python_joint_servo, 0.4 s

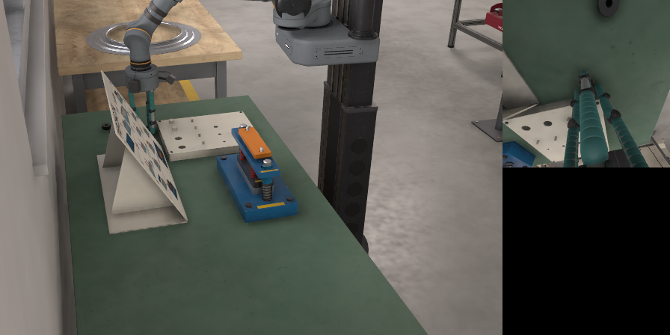R joints -52 58 71 71 -12 46 -53, 605 78 18, -1 0 -100, 57 -82 -1, 38. Torso joints 855. Base. Camera 643 1928 879, -18 -86 -48, -98 20 1
arm.servo_j([-0.915, 1.018, 1.233, 1.236, -0.205, 0.796, -0.923])
arm.gripper.move(0.038)
torso.move(0.855)
base.move(0.000, 0.000, 0.000)

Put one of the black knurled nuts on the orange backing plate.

arm.servo_j([-0.914, 1.020, 1.237, 1.235, -0.203, 0.789, -0.923])
arm.gripper.move(0.026)
